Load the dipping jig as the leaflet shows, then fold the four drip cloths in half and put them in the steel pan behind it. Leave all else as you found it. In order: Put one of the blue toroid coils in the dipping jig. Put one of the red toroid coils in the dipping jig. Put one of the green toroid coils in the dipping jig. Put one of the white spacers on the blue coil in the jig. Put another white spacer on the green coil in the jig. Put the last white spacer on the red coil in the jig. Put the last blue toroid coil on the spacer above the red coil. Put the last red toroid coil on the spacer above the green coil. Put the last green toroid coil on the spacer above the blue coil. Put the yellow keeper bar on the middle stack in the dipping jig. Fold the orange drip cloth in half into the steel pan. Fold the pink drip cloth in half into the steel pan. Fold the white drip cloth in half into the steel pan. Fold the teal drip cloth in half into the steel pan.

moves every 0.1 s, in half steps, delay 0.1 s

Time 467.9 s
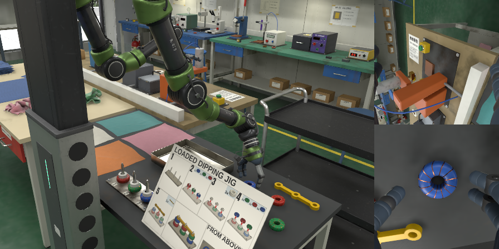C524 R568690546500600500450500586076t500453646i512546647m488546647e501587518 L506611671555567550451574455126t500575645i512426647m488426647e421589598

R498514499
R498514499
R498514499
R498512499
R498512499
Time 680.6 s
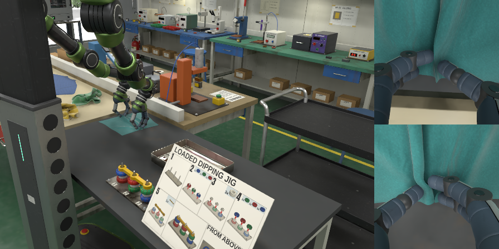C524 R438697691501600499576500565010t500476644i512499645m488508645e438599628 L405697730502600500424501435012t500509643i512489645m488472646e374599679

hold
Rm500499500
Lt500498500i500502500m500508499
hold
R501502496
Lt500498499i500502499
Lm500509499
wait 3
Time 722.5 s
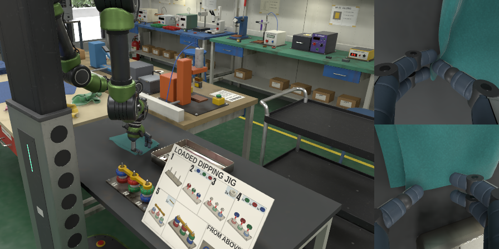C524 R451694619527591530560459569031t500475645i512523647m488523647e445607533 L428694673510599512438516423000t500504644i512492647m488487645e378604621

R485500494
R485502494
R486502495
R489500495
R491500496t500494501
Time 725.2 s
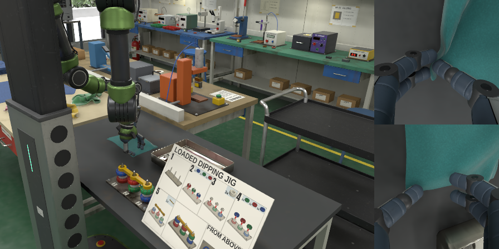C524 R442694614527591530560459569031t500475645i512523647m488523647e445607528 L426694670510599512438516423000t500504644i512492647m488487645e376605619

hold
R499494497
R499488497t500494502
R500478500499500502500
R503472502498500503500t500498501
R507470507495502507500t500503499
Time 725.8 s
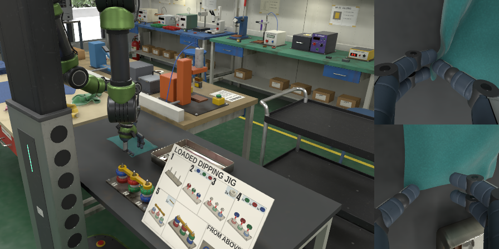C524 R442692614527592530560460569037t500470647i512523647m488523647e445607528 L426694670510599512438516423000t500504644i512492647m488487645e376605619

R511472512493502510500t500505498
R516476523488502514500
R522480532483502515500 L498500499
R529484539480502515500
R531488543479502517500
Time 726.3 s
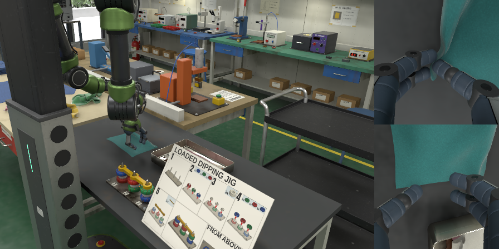C524 R445687618519596522564471571032t500474645i512523647m488523647e445607533 L426694670510599512438516423000t500504644i512492647m488487645e376605619

R531492543480502518500
R529498539481502516500
R528506537484500516500
R526514533485500514500 L499498497
R523520530486500513500
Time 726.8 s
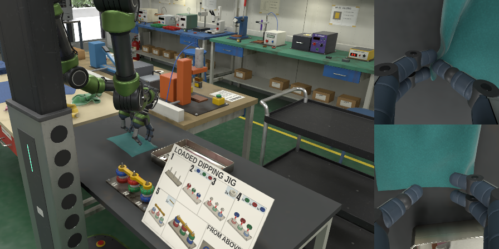C524 R451687626507599509567488573032t500474645i512523647m488523647e447605551 L426694670510599512438516423000t500504644i512492647m488487645e376605619

R519520525488500511500
R515518517490500508500
R511512512494500505500
hold
R503502502
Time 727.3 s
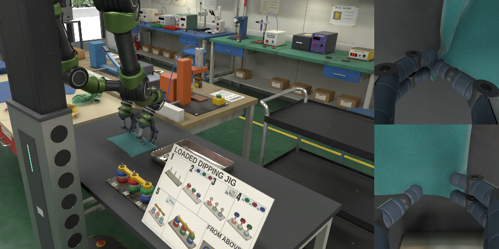C524 R455691631501600501568499574032t500474645i512523647m488523647e451601565 L426694670510599512438516423000t500504644i512492647m488487645e376605619

hold
hold
hold
Rt500503501i500506501m500507501
Ri500507501
Rt500503501i500507501m500507501
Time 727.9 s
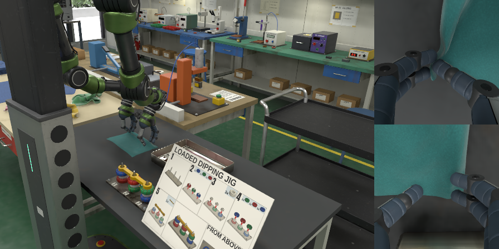C524 R455691631501600501568499574033t500476646i512526647m488526647e451600566 L426694670510599512438516423000t500504644i512492647m488487645e376605619

Rt500504501i500507501m500507501
Rt500505500i500507501m500507501
Rt500505500i500507501m500507501
Rt500506499i500507500m500507500
Rt500506499i500506500m500506500
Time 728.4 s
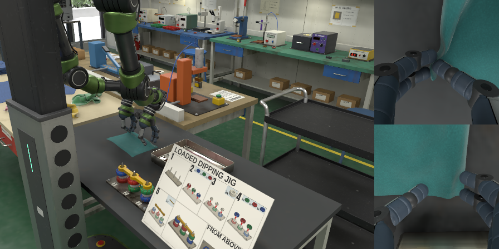C524 R455691631501600501568499574037t500482646i512536649m488537649e451600566 L426694670510599512438516423000t500504644i512492647m488487645e376605619

Ri500506500m500506500
Ri500506500m500506500
Rm500505500
Ri500504499m500505499
Ri500504499m500504499
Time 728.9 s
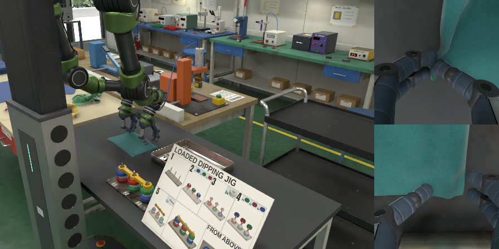C524 R455691631501600501568499574040t500487646i512544649m488545648e451600566 L426694670510599512438516423000t500504644i512492647m488487645e376605619

Ri500504499m500504499
R501502498i500505499m500505499
R506506499i500505499m500505499
R508512498i500504499
R508516498
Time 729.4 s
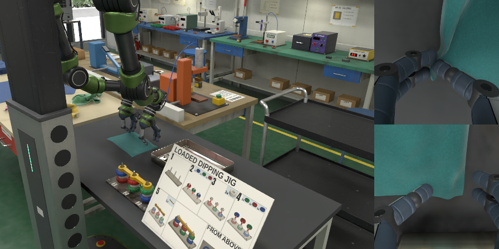C524 R455692631501600501568499574047t500487646i512551647m488551647e451600566 L426694670510599512438516423000t500504644i512492647m488487645e376605619

R507518497
R503516499
R501512498
R499508497
hold
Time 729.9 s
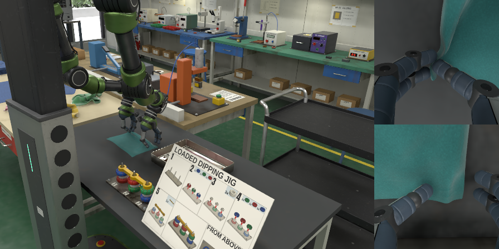C524 R456695631501600501568499574048t500487646i512552647m488552647e452599569 L426694670510599512438516423000t500504644i512492647m488487645e376605619

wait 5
R498498496
hold
hold
hold
hold
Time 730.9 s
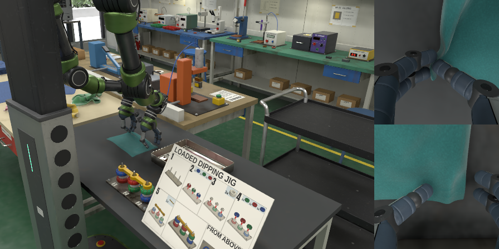C524 R456696631501600501568499574048t500487646i512552647m488552647e452599569 L426694670510599512438516423000t500504644i512492647m488487645e376605619

hold
R498500499
R498502499
hold
R501502498
R501502498
hold
R499502497
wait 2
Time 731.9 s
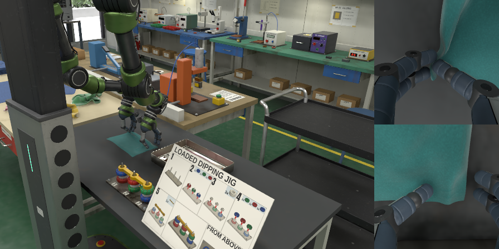C524 R456696631500600501568499574048t500488645i512552647m488552647e452599569 L426694670510599512438516423000t500504644i512492647m488487645e376605619

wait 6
Ri500493500m500493500
hold
Ri500493500m500493500
Ri500493500m500493500
Ri500493500m500493500
Ri500493500m500493500
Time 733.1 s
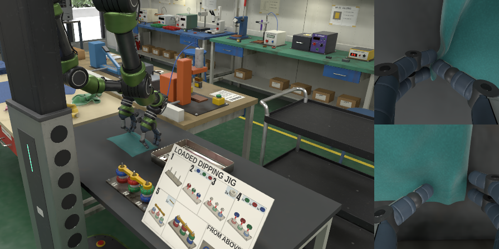C524 R456696631500600501568499574040t500488645i512544647m488545647e452599569 L426694670510599512438516423000t500504644i512492647m488487645e376605619

Ri500494500m500494500
Ri500495500m500494500
Ri500495500m500495500
Ri500495500m500495500
Ri500495500m500495500
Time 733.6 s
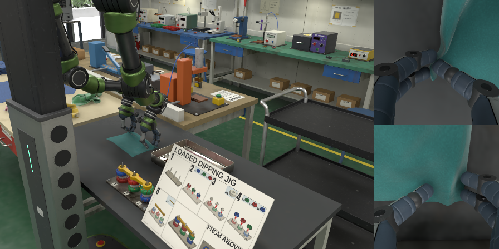C524 R456696631500600501568499574031t500488645i512536647m488535647e452599569 L426694670510599512438516423000t500504644i512492647m488487645e376605619

Ri500495500m500495500
Ri500495500m500495500
Ri500495500m500495500
Ri500496500m500496500
hold
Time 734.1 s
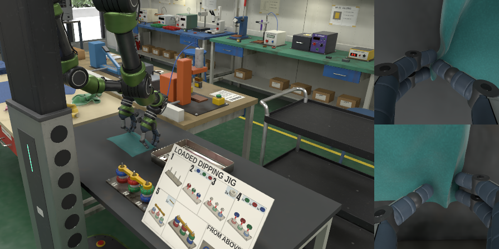C524 R456696631500600501568499574024t500488645i512529647m488529647e452599569 L426694670510599512438516423000t500504644i512492647m488487645e376605619

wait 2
Ri500497501m500497501
Ri500493498m500493498
Ri500493498m500493498
Ri500493498m500493498
Ri500494498m500494498
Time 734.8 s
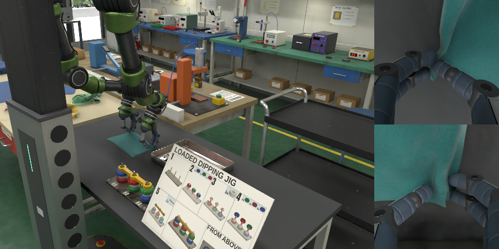C524 R456696631500600501568499574017t500488645i512522646m488522646e452599569 L426694670510599512438516423000t500504644i512492647m488487645e376605619

Ri500494498m500494498
Ri500494498m500494498
Ri500495499m500495499
Ri500496499m500495499
Ri500496499m500495499
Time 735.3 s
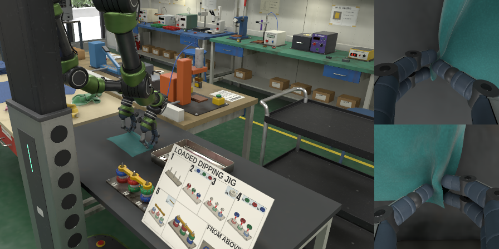C524 R456696631500600501568499574009t500488645i512513643m488514644e452599569 L426694670510599512438516423000t500504644i512492647m488487645e376605619

Ri500496499m500495499
Ri500496499m500495499
Ri500496499m500495499
Ri500496499m500495498
Ri500496499m500495498
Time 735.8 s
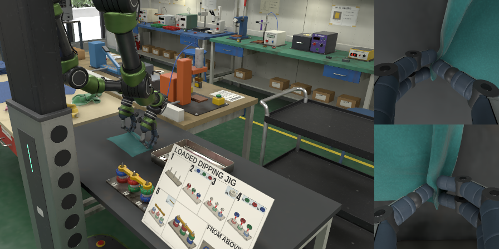C524 R456696631500600501568499574003t500487645i512508642m488508642e452599569 L426694670510599512438516423000t500504644i512492647m488487645e376605619

Ri500496499m500495498
Ri500496499
Ri500496499m500496499
Ri500495498m500496498
Rt500505500i500505505m500506506
R499500497i500505505
Ri500504504m500504504
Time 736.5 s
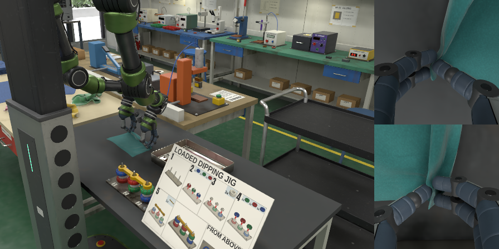C524 R456696631500600501568499574000t500487645i512505642m488504642e452599569 L426694670510599512438516423000t500504644i512492647m488487645e376605619

Rt500505500i500498502m500498502
Rt500505500i500496501m500497501
Rt500506500m500496501
Rt500501499i500494500m500495500
R501502498i500493499m500494499
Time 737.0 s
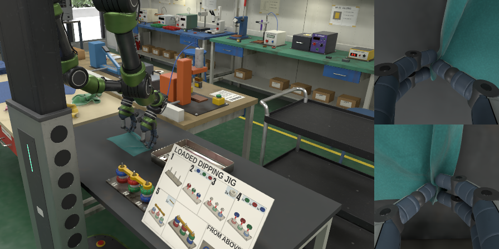C524 R456696631501600501568499574000t500491647i512507648m488506647e452599569 L426694670510599512438516423000t500504644i512492647m488487645e376605619

Rt500508497i500496498m500496498
R499500497t500512496i500495497m500495497
R498500496t500515494i500493496m500493496
Rt500514494
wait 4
R499502497
hold
R499500497
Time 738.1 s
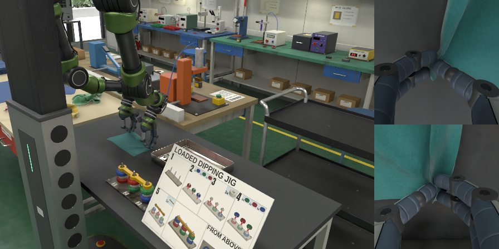C524 R456696631501600501568499574000t500491647i512506647m488506647e452599569 L426694670510599512438516423000t500504644i512492647m488487645e376605619

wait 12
R498498499
L498496499
hold
R499498497
R499496497
R499494497 L499496497
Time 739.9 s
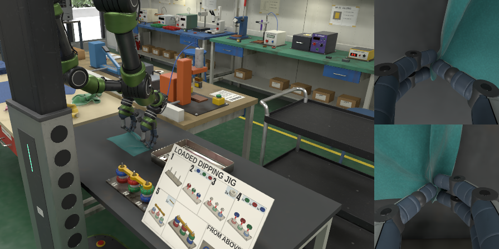C524 R456696631501600501568499574000t500492647i512506647m488506647e452599569 L426694670510599512438516423000t500504644i512492647m488487645e375605618

hold
R500490500 L498494499
R500488500 L498492499
R501486498 L497490501
R499486497 L497490501
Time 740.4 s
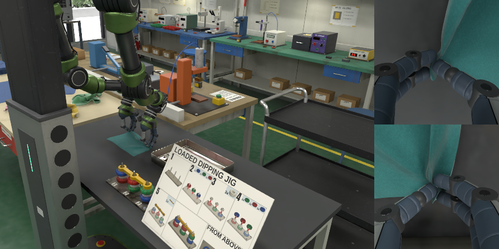C524 R456694631501600501568499574000t500492646i512506647m488506647e452599568 L426693670510599512438516423000t500504644i512492647m488487645e375605618

R499484497 L497490501
R498482499 L498490499
L498492499
R499492497
hold
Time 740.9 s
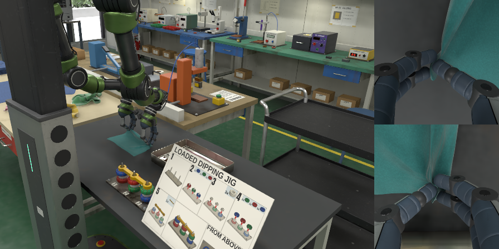C524 R456691631501600501568499574000t500492646i512506647m488506647e452600566 L426691671510599512438516423000t500504644i512492647m488487645e375605618

hold
hold
R499494497 L501494498
R499480497e501482503 L501480498e502482501
R499462497e501464503 L499462497e502464501
R498446499e502448504 L498446499e502448501
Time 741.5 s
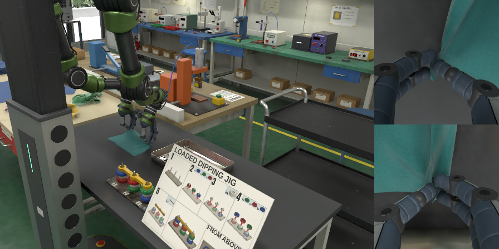C524 R456689631501600501568499574000t500492646i512506647m488506647e452600565 L426689671510599512438516423000t500504644i512492647m488487645e375605618

R499442497e501444503 L498440499e502444501
R499446497e501442506 L498444499e503444502
R499460497e503452507 L499458497e502454504
hold
hold
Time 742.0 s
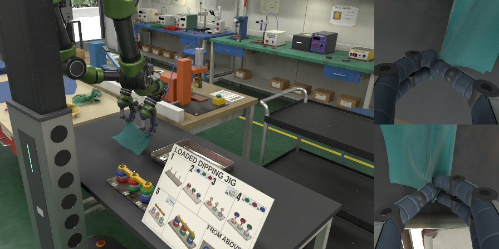C524 R456679631501600501568499574000t500492646i512506647m488506647e452589566 L426679671510599512438516423000t500504644i512492647m488487645e375594618

hold
hold
R498490496501500498500 L496492495501500498500
R495484494505502496500 L493486493505500496500
R489474488508502491500 L487476486506502495500
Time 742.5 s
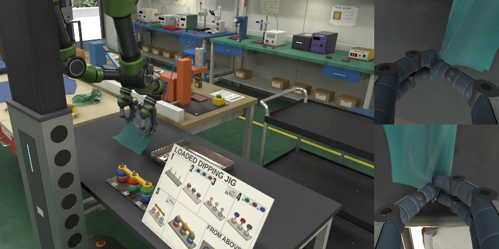C524 R456678631501600501568498574000t500492646i512506647m488506647e452588566 L426678671510599512438516423000t500504644i512492647m488487645e374593618

R487466484512504489500 L484468484510504492500
R485458480515504486500 L480458479511508491500
R486450478517506483500 L479450478514510490500
R488446479518506481500 L482446478514510487500
R493442483521506480500 L486444481514510487500
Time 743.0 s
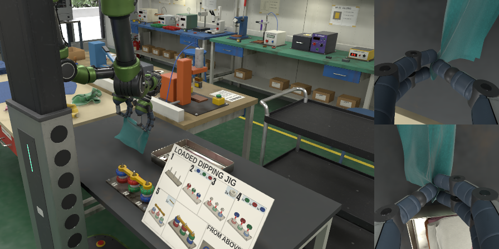C524 R454671628510599511569485571000t500492646i512506647m488506647e448592553 L422670667517597519436525427000t500504644i512492647m488487645e367594609

R497440486521506480500 L491442484515510486500
R502438489521506480500 L496440488516510487500
R510436490520506478500 L500436486517510485500
R514434487521504476500 L504432483516508484500
R516434484520504478500 L508434478516506484500
